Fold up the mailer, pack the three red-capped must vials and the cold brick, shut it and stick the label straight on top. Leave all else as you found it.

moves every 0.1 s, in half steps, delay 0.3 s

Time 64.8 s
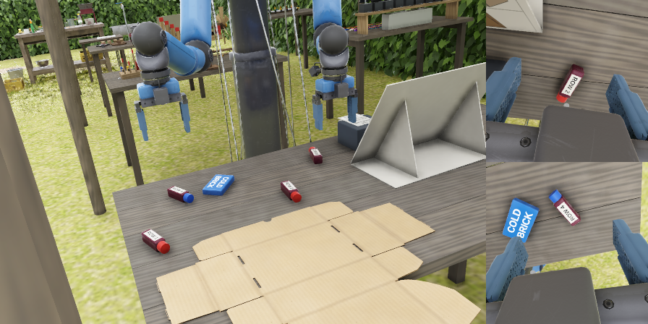C523 R444584503500600500405500468094e460549578 L556601540500600500405500468094e566552619

hold
R520502520490494497500 L520494524499494494500
R553506554475482491500 L550488562498484486500
R574508580473476487500 L571484588498478482500
R580506593486474482500 L578480599496476479500
R580506593496472481500 L576480597496476477500
R579510589500472480500 L574482593498478478500
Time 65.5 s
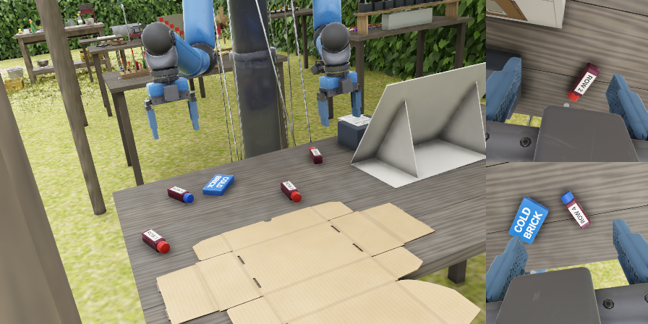C523 R454586512506599487409500458094e464554595 L565599551509600499409508459094e567554630

R579514585502474478500 L573482588498478478500
R579512587506474479500 L573482588498476478500
R579510591508472481500 L574482593498476478500
R578508595510472481500 L576482595498476478500
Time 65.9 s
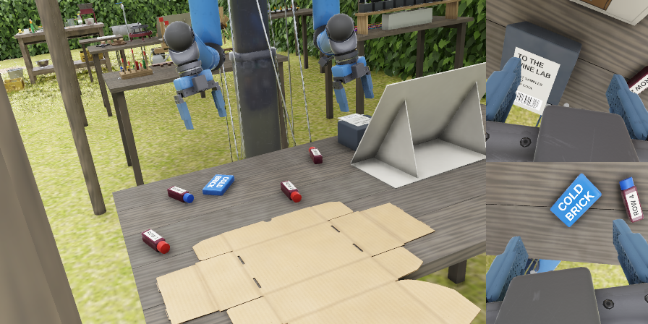C523 R471587533523597488420512441094e467556615 L581595572524597499420520444094e569555650

R578508597512474481500 L574480595498476478500
R576510597514474483500 L574480595496476477500
R576510593512474483500 L574480593496476477500
R577510591506476481500 L573480592498476478500
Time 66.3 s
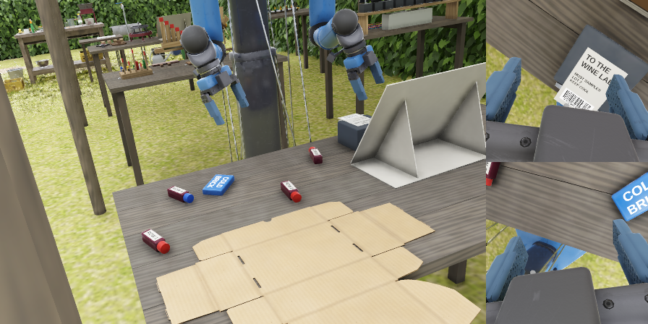C523 R489589553537593501437526427094e466553630 L597591592539592504435530430094e566553668

R555508566502482484500 L553486568500484482500
R523504529 L525494531
R506500505 L506498505500498498500
hold
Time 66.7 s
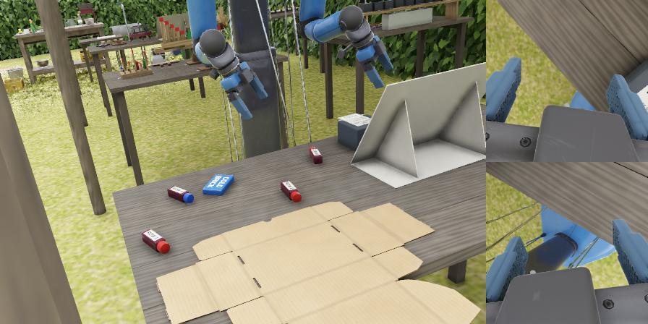C523 R504591571547587512454536419094e460550642 L612587611551586509452537420094e557547680

hold
hold
L500500502 B501499499
B503490494
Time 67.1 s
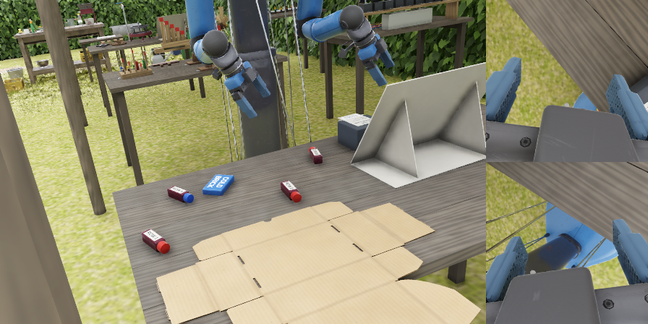C523 R504591572548587512454537419094e459549642 L612587611552585509453537420094e556547681

B508475486
B512461478
B515454474
B515454475
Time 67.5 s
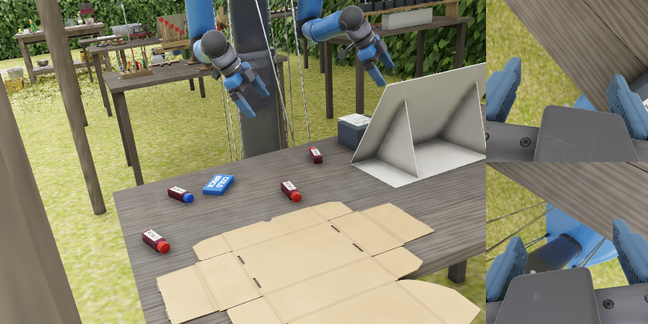C523 R500591570547587511453536420094e455549640 L609587607551586508451536421094e553547677

B512463480
B507479488
hold
hold
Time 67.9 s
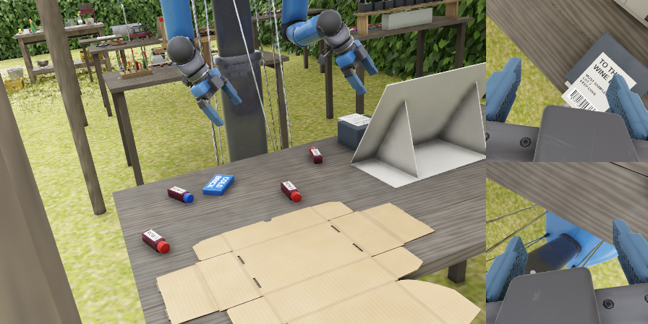C523 R475592557549587509447538424094e439550633 L586586586553585505446538425094e539547662

hold
L504502500500500500500
hold
hold
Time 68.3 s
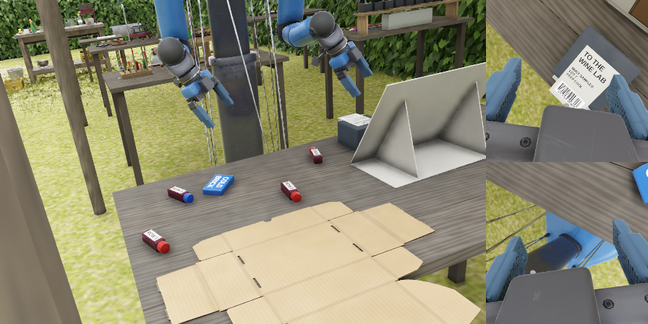C523 R477591559548587507446536424094e438549633 L588587587552585504445537425094e538547661

hold
hold
R508498505
hold
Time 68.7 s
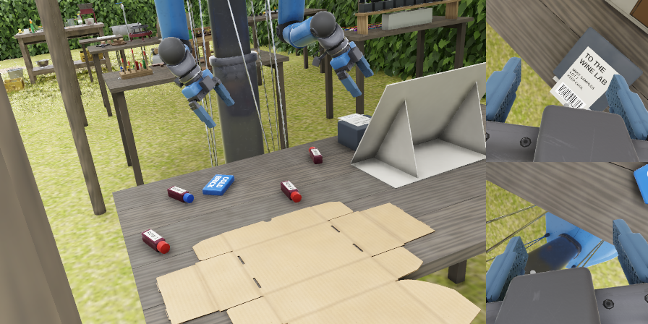C523 R474591557549587508447537424094e438549632 L586587586553585505446538425094e538547661

R500504500 L500504500 B500500500
R496516498e500516500 L496514498e500516500
R496532498e500534500 L496530498e500534500
R498542500e500544500 L498542500e500544500
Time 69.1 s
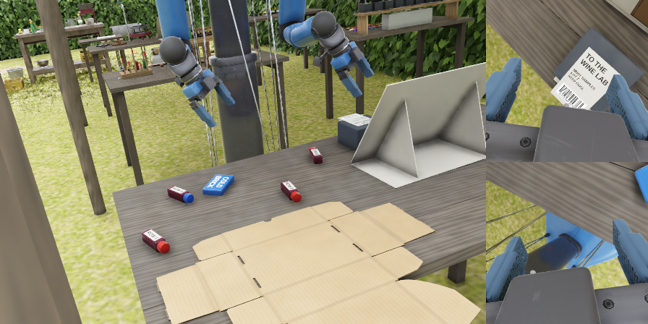C523 R476591558548587508447536424094e438549632 L588587587552585504446537425094e538547661

R502542500e500542500 L502544500e500542500
R504536502e500540500 L504538502e500540500
R502524500e500530500 L502524500e500530500
hold
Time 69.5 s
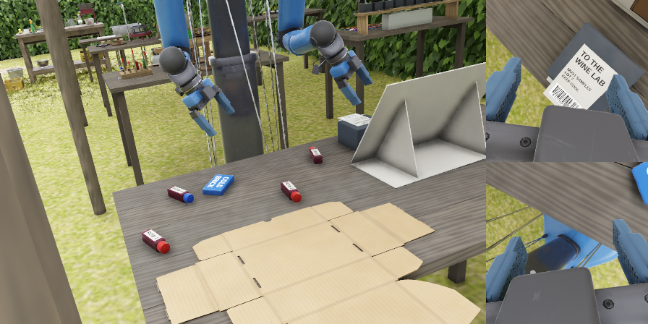C523 R475600558549587508447537424094e438558632 L586596586553585504446538425094e538555661

hold
R498500500
hold
hold
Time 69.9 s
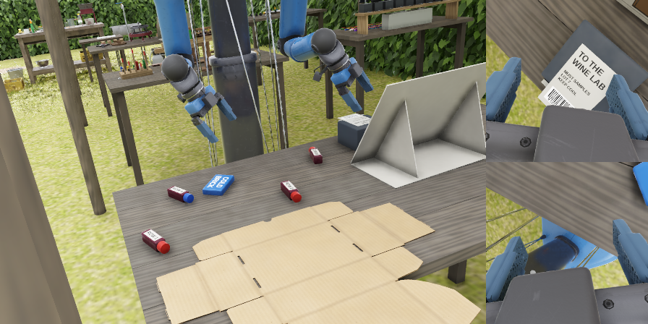C523 R475603558549587508447537424094e438561632 L587599586553585504446538425094e538559661

R480506458497504506500 L458506479503512506500
R459512411497506512500 L414512457505522513500
R451512392497506514500 L397514447507528513500
R452512390497508514500 L395514444506528515500
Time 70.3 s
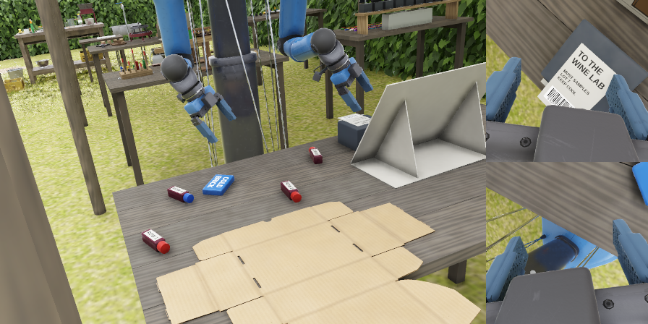C523 R474603555547588506445535424094e439562630 L583599585551586503442537427094e541560660

R451514394495508513500 L395514446504528515500
R451512396495508513466 L395514448500528514500
R453510398495508513500 L395514448498528516500
R453510398494508515500 L395512448500528516500
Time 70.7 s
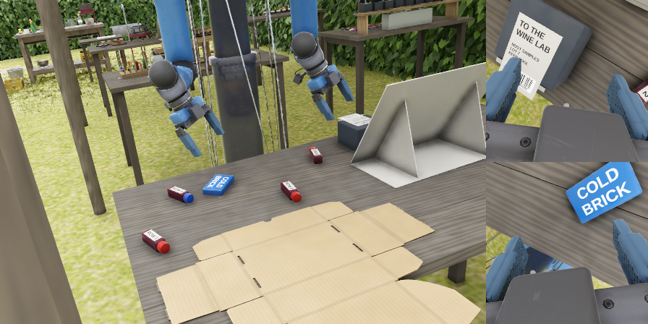C523 R463606531539592502438527426094e442567609 L561602573543590497425534442094e553563652

R453512396494508515500 L395512448502528516500
R453512394495508513500 L393514448504528517500
R451512396495506513500 L393514448506528517500
R451512396495506513500 L395512448510528515500
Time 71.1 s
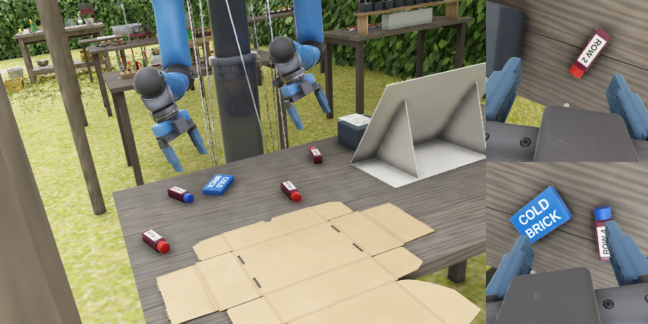C523 R452609508529596496431518429064e441567589 L538605562532594490412525460094e554566638

R451512396495508513500 L395512450513528513500
R453510396495508513500 L394512452513528513500
R453510396494508515500 L394512452513528513500
R456510405495508513500 L397510451511528513500
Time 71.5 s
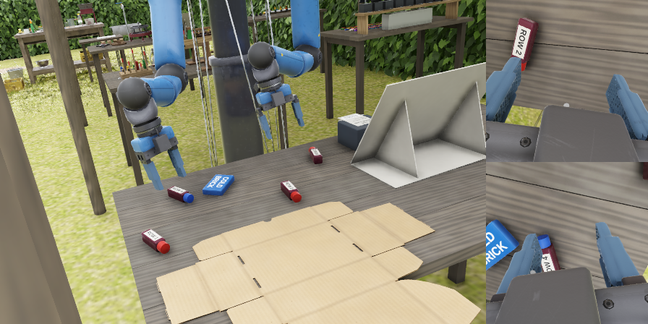C523 R442612485519598492427509433060e438562569 L516608551520598491404518480094e546568622

R472506443495504508500 L397510451509528513500
R490502481 L396512453506528515500
R500500500 L396510453506528515500
L404508457506526515500
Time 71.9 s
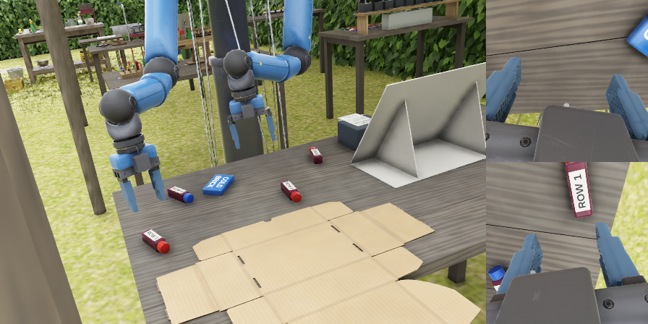C523 R433614466511599489423501436060e436554553 L493611540510599497401510502094e534565606

L441504473503516510500
L479502490
L498500498
hold
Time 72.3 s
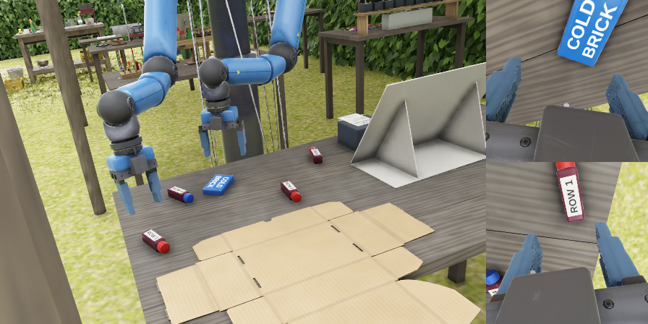C523 R433614466510599488423500436060e436554553 L474613532501600500402501520094e523560594

hold
hold
R511528475500502500500 L488534485500514500500
R521556450 L477568471500526500500
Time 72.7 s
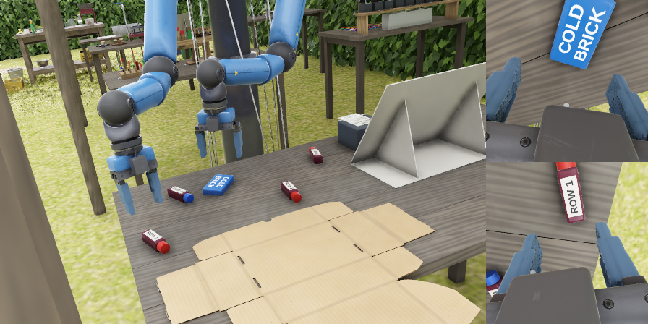C523 R433614466510599488423500436060e436554553 L474613532500600500402500520094e523560594

R521568454 L481576474500522500500
R513568471500500500463 L490568485500512500463
R505554490 L497552494
R502536500 L500536500500502502500
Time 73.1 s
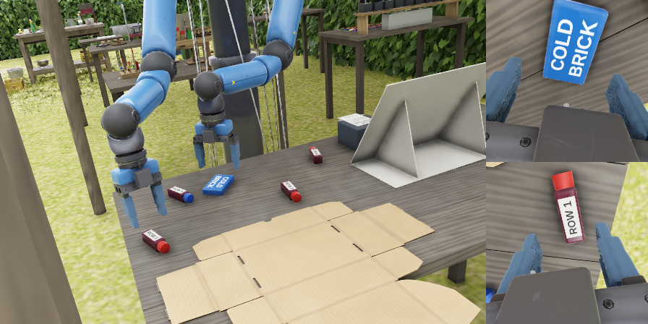C523 R436624459510599488423500437060e437548544 L470624528500600500405500533094e520557590

R500518502 L502518504
R500504502 L500504502
hold
hold
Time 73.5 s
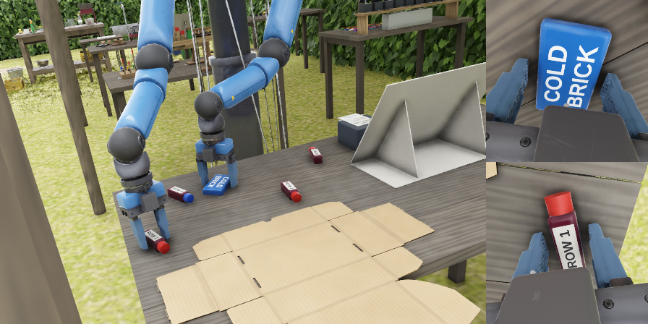C523 R437633458510599488423500437032e437544538 L470633527500600500406500535066e518555588

hold
R500498500500500500497 L500500500500500500496
hold
hold
